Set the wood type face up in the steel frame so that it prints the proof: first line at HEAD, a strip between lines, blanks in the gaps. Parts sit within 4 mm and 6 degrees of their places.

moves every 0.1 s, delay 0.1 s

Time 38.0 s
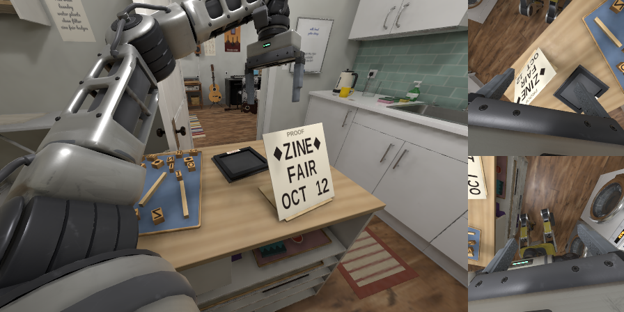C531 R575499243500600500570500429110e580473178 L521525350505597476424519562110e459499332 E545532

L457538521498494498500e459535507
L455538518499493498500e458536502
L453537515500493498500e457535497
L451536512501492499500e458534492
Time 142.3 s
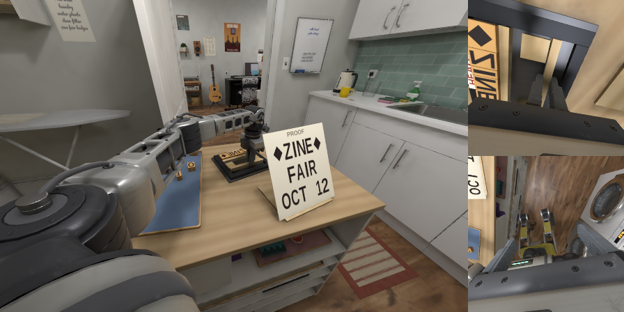C531 R575499243500600500570500429110e580473178 L518598392499600500546500411013e468542342 E545532

L500502500
hold
hold
L500501500500500500519
hold
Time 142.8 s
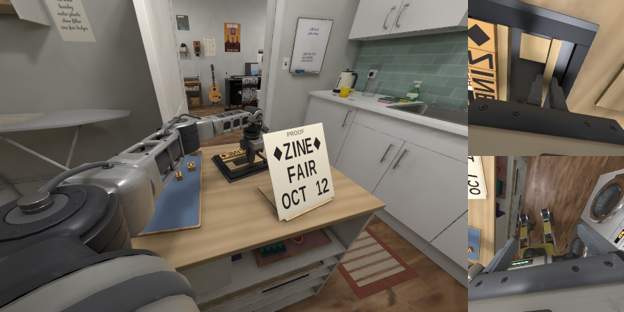C531 R575499243500600500570500429110e580473178 L518599392500600499546499411013e466543342 E545532

L500500500
hold
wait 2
L500496500
L499491500
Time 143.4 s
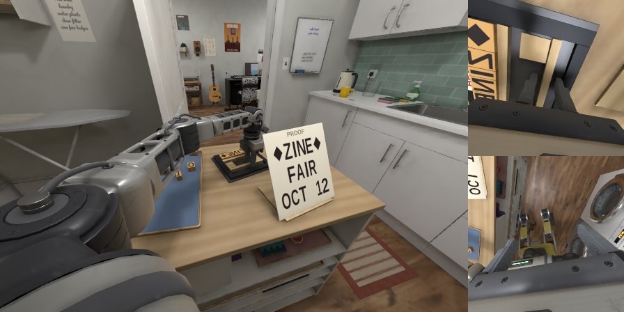C531 R575499243500600500570500429110e580473178 L518599392500600499546499411032e466543342 E545532

L496486501501498500500
L490482503501496500500
L475482507501490499500
L459484511501483498500
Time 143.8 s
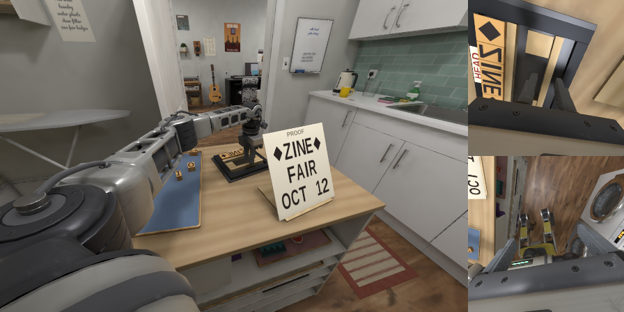C531 R575499243500600500570500429110e580473178 L516594392500600500549500413032e464540342 E545532

L444489515501476498500
L435495518502473498500
L431499519502472498500
L430500519502471498500
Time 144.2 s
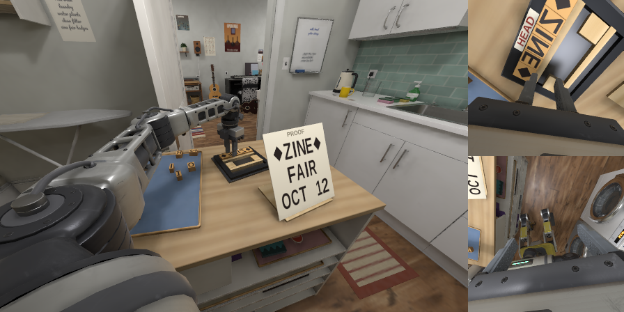C531 R575499243500600500570500429110e580473178 L493589399502600503574500433032e447539341 E545532

L430501519503471499500
L430502518504471499500
L431503518504471499500
L433504519503472500500
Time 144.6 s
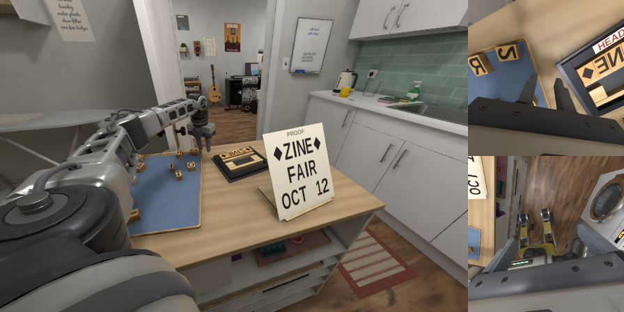C531 R575499243500600500570500429110e580473178 L463589407503600508596500471032e433538336 E545532

L440505517503475500500
L451505513502480500500
L468504508502487501500
L486503504501494501500
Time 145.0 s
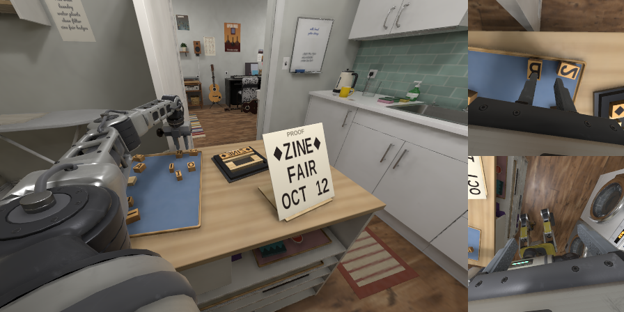C531 R575499243500600500570500429110e580473178 L437591414500599513600499508032e431538335 E545532

L495501502
hold
hold
hold
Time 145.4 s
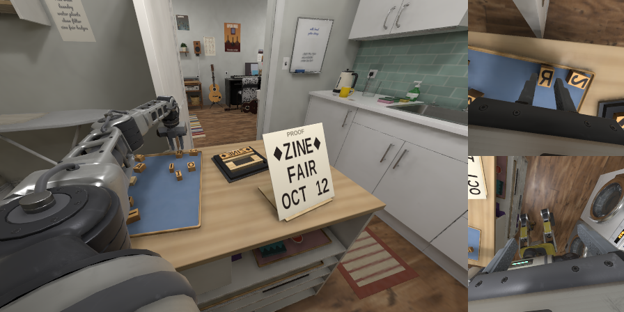C531 R575499243500600500570500429110e580473178 L433592415498599513599500514032e432538336 E545532

L500504500500500500508
L500508500
L501511500
L500512499
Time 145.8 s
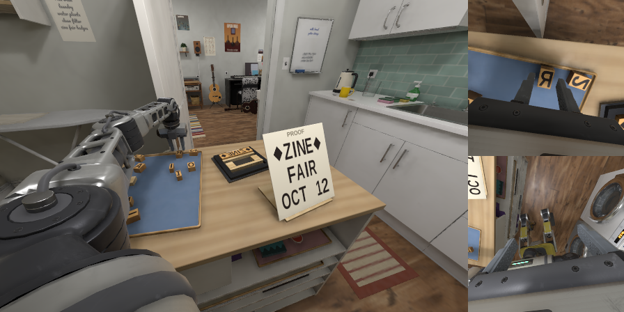C531 R575499243500600500570500429110e580473178 L433594415498599513599500514040e432539336 E545532

L500510499
L500506500
L500503500
L500501500
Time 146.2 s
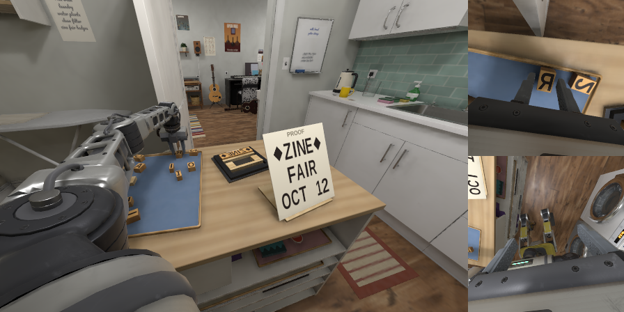C531 R575499243500600500570500429110e580473178 L433598415498599513599500514040e432540335 E545532

hold
hold
L500500500500500500481
hold
hold
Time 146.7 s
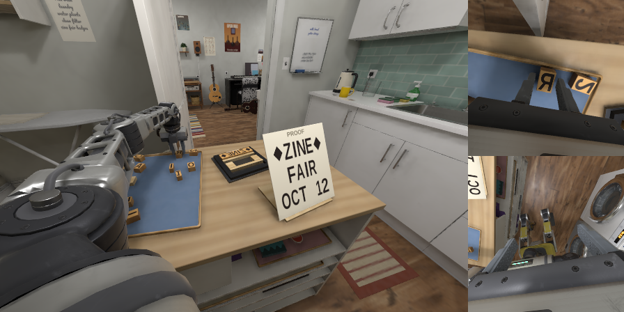C531 R575499243500600500570500429110e580473178 L433598415498599513599500514027e432540335 E545532

hold
hold
L500500500500500500493
L500500500500500500504
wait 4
L500495500
L500490500
L501484500
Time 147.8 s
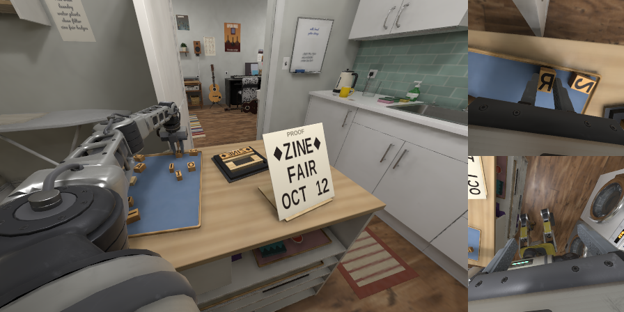C531 R575499243500600500570500429110e580473178 L433596415498599513599500514027e432540335 E545532

L504481499500499500500
L517481495500497500500
L533483490500496500500
L551488485500494500500
